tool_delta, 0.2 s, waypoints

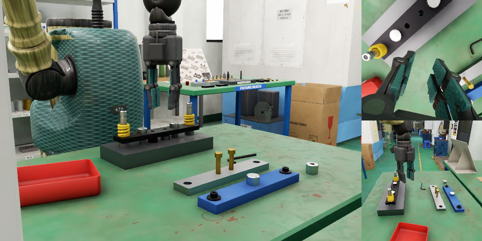R -40 121 855, 1 100 -1, 96 -1 -28, 34. Base. Camera 1125, 0 19 98, 100 0 0

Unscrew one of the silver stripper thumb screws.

R512474491501501551500 B500500500
